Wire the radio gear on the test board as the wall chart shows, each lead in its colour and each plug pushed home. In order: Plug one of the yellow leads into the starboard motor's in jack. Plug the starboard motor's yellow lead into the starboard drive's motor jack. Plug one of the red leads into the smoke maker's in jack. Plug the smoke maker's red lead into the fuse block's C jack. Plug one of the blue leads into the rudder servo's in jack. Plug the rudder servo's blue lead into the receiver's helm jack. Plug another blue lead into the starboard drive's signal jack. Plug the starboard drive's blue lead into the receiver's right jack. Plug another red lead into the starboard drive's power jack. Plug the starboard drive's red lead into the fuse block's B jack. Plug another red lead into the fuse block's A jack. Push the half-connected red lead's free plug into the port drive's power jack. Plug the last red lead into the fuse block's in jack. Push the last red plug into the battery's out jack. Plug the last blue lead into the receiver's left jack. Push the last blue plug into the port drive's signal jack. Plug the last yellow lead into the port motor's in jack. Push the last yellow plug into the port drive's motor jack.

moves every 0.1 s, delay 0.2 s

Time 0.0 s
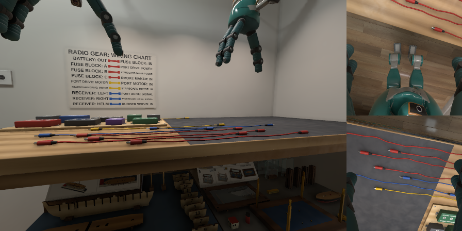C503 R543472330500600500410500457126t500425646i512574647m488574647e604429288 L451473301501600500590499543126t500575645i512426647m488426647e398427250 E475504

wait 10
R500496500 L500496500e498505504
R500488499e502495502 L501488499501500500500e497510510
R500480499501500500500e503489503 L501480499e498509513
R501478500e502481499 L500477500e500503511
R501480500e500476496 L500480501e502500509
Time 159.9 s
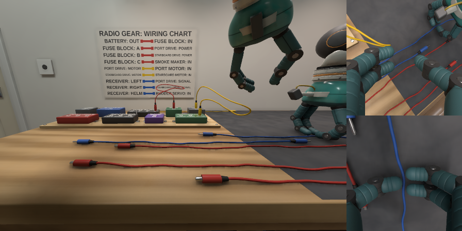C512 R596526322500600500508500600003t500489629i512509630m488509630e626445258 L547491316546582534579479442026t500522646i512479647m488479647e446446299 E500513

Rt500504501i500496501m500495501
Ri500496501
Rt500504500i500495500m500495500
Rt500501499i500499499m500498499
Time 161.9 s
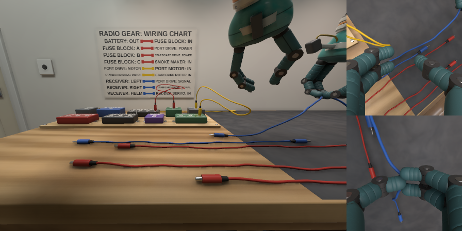C512 R595498322495598516508484598000t500493630i512503631m488504631e630440246 L547491316546582534579479442026t500522646i512479647m488479647e446446299 E500513

R498453501509500503500
R498454501509500503500
R498456502509500503500
R498460502508500503500
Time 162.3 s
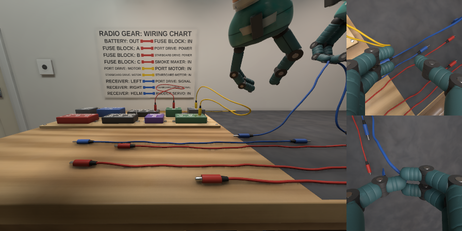C512 R594477323489595529509472595000t500493630i512503631m488503631e631438241 L547491316546582534579479442026t500522646i512479647m488479647e446446299 E500513

R498467502505500502500
R498475502e496492504
R498480503
R497482503
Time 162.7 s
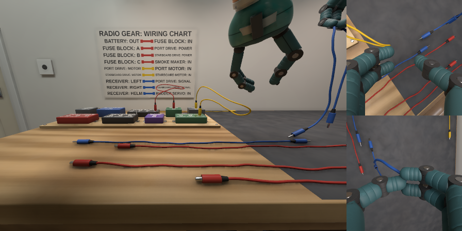C512 R593459324485591540511461592000t500493630i512503631m488503631e631436240 L547491316546582534579479442026t500522646i512479647m488479647e446446299 E500513

R497485503
R497486503
R498489503
R497493504
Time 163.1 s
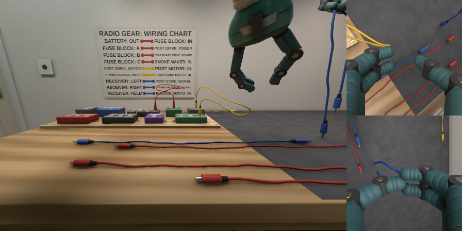C512 R592451325485590540511461592000t500493630i512503631m488503631e629433243 L547491316546582534579479442026t500522646i512479647m488479647e446446299 E500513

R497497504
R497499504
R496500504
R496501504
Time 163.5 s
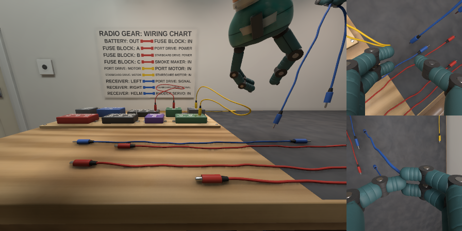C512 R591448327485591540511461592000t500493630i512503631m488503631e627432246 L547491316546582534579479442026t500522646i512479647m488479647e446446299 E500513

R497501504
R497501504
R496501504 L501501500
R496501503 L502503500
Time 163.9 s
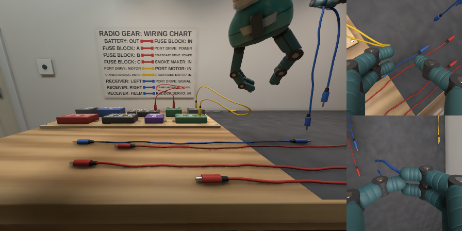C512 R590448328485591540510461592000t500493630i512503631m488503631e626431247 L547491316546582534579479442026t500522646i512479647m488479647e446446299 E500513

R497502503 L505505500
R497504502 L507507500
R497506501 L509508499499500500500
R497507500 L509509499
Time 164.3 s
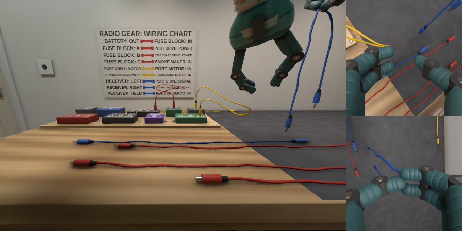C512 R588448330485591540511461592000t500493630i512503631m488503631e626431249 L549492316546582534579479442026t500522646i512479647m488479647e447447299 E500513

R497507499 L509509499
R495506499 L509509499
R493504500 L509509499500500499500
R490503500 L509509499
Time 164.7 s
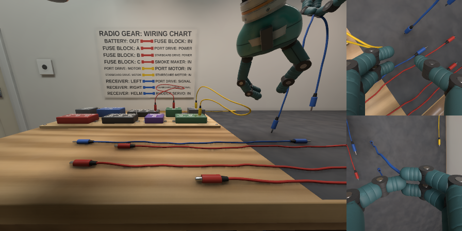C512 R587451330485591540511461592000t500493630i512503631m488503631e626431248 L552495316546582533579479443026t500522646i512479647m488479647e451449299 E500513

R488502499 L509509500
R488502499 L509509500
R488502499 L509509499
R488502500 L509508499
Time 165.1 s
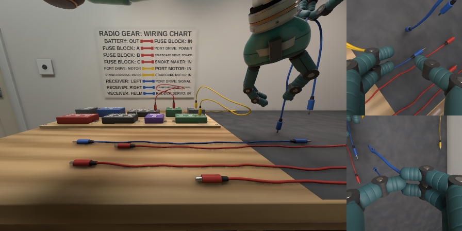C512 R583453330485591540511461592000t500493630i512503631m488503631e626431249 L556499316547582533579478443026t500522646i512479647m488479647e455452299 E500513

R492501500 L506505499
L501502500
hold
L500500500
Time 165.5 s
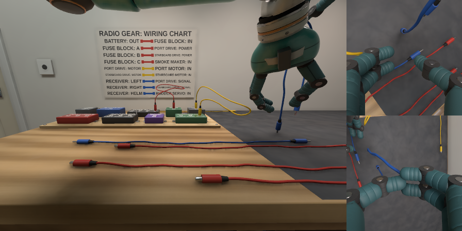C512 R578453330485591540511461592000t500493630i512503631m488503631e625431251 L560503315547582533579478443026t500522646i512479647m488479647e458454298 E500513

hold
hold
hold
hold
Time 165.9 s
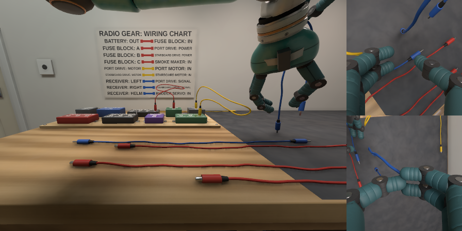C512 R578453330485591540511461592000t500493630i512503631m488503631e625431251 L560503315547582533579478443026t500522646i512479647m488479647e458454298 E500513

hold
hold
hold
hold
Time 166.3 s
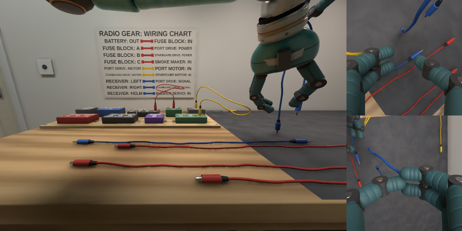C512 R578453330485591540511461592000t500493630i512503631m488503631e625431251 L560503315547582533579478443026t500522646i512479647m488479647e458454298 E500513

hold
hold
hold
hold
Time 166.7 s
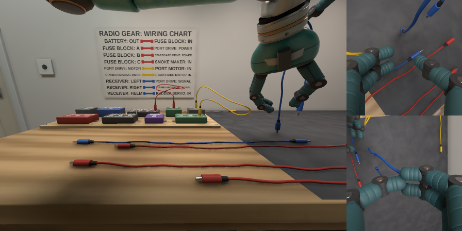C512 R578453330485591540511461592000t500493630i512503631m488503631e625431251 L560503315547582533579478443026t500522646i512479647m488479647e458454298 E500513

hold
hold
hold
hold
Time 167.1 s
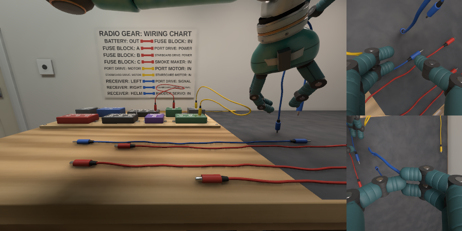C512 R578453330485591540511461592000t500493630i512503631m488503631e625431251 L560503315547582533579478443026t500522646i512479647m488479647e458454298 E500513

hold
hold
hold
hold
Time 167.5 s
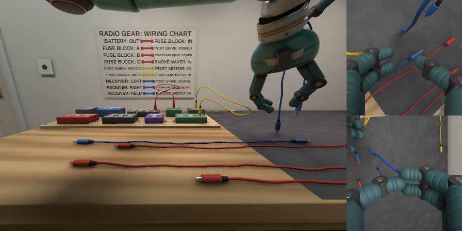C512 R578453330485591540511461592000t500493630i512503631m488503631e625431251 L560503315547582533579478443026t500522646i512479647m488479647e458454298 E500513

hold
L507508500502494498500
L515517500503488495500
L518519500504486494500
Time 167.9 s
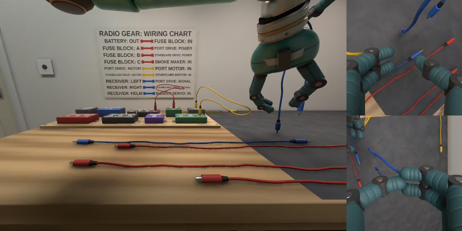C512 R578453330485591540511461592000t500493630i512503631m488503631e625431251 L560503315547582533579478443026t500522646i512479647m488479647e458454298 E500513

L516516502504487494500
L512513505503491496500
L508511509
L506508513
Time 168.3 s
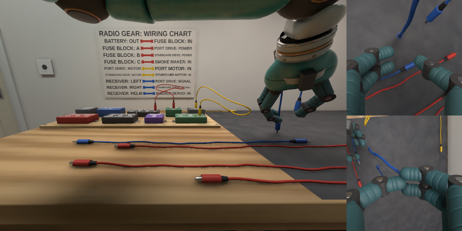C512 R578453330485591540511461592000t500493630i512503631m488503631e625431251 L567510316545576546587474457026t500522646i512479647m488479647e466458296 E500513

L504506513
L502503508
hold
L500500500
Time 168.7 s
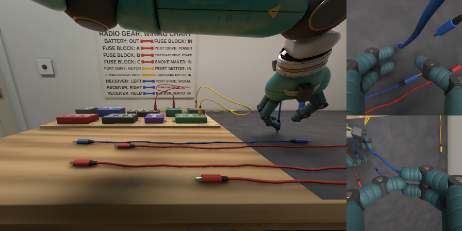C512 R578453330485591540511461592000t500493630i512503631m488503631e625431251 L569514321545575549588474460026t500522646i512479647m488479647e470461295 E500513

hold
hold
L501503504
L503505507501499500500
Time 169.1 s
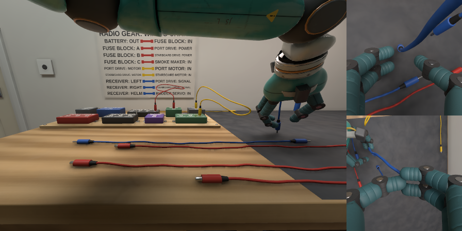C512 R578453330485591540511461592000t500493630i512503631m488503631e625431251 L570515322545575549588474459026t500522646i512479647m488479647e470462295 E500513

L504507506
L503507505
L502507504
L503507503
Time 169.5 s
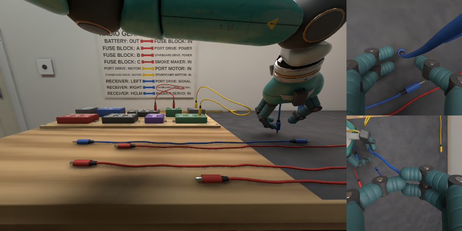C512 R578453330485591540511461592000t500493630i512503631m488503631e625431251 L571516324544575550588474460026t500522646i512479647m488479647e471463295 E500513

L502505501
hold
hold
Lt500496500i500504500m500504500
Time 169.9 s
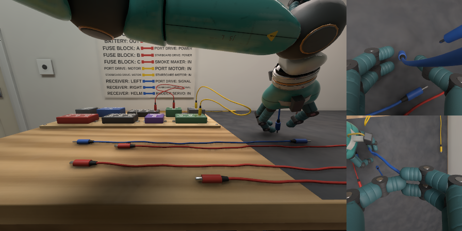C512 R578453330485591540511461592000t500493630i512503631m488503631e625431251 L572519325544575550588474460026t500522646i512479647m488479647e472465294 E500513

Lt500495500i500505500m500505500
Lt500495500m500505500
Lt500495500i500505500m500505500
Lt500495500i500505500m500505500
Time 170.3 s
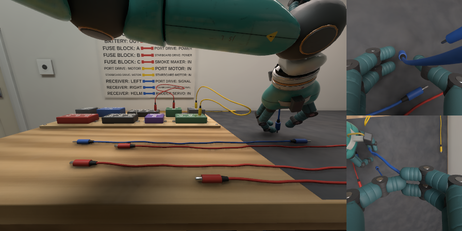C512 R578453330485591540511461592000t500493630i512503631m488503631e625431251 L571519325544575550588474460021t500519646i512481647m488482647e472465294 E500513

Lt500495500i500505500m500505500
Lt500495500i500505500m500505500
Lt500495500i500505500m500505500
Lt500495500i500505500m500505500
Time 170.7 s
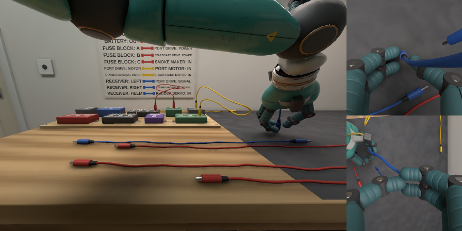C512 R578453330485591540511461592000t500493630i512503631m488503631e625431251 L571519325544575550588474460009t500513646i512487647m488487647e472465294 E500513

Lt500501500i500500499m500505500
Lt500497499i500503499m500501500
Lt500493497i500506497m500503498
Lt500489495i500509497m500505497
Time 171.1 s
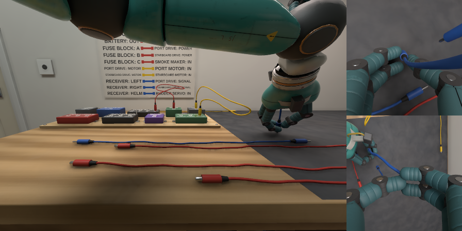C512 R578453330485591540511461592000t500493630i512503631m488503631e625431251 L571519325544575550588474460003t500511646i512488648m488493647e472465294 E500513

Lt500489495i500511496m500506497
hold
Li500512495
hold
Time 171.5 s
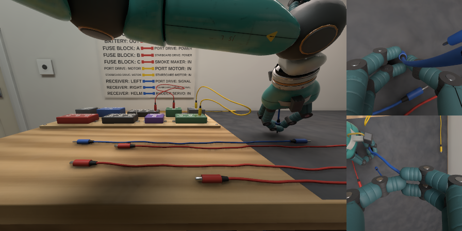C512 R578453330485591540511461592000t500493630i512503631m488503631e625431251 L571519325544575550588474460000t500508645i512488647m488497644e472465294 E500513

hold
hold
hold
R506492499499504502500 L497485501
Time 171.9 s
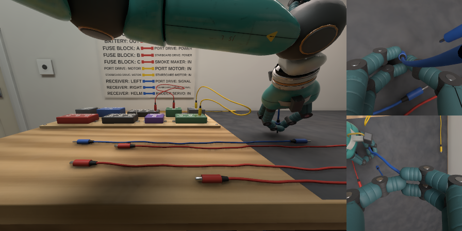C512 R578453330485591540511461592000t500493630i512503631m488503631e625431251 L571519325544575550588474460000t500508645i512488647m488498644e472465294 E500513

R512484499498508504500 L492471501
R510480499498509504500e498494498 L485467502499500501500
R505480500498509504500e495491501 L478471504498501503500
R500480500498510504500 L474473506498501504500
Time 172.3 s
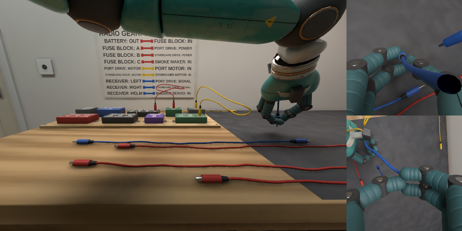C512 R580450329485591539517463591000t500493630i512503631m488503631e625430251 L570513325544575550588474460000t500508645i512488647m488498644e470461295 E500513

R495480501498510504500 L473474506498501504500
R492479501498509504500 L472474506497501504500
R490480501498509504500 L471474506497501504500e477480502
R488482501498509504500 L471475506497501504500
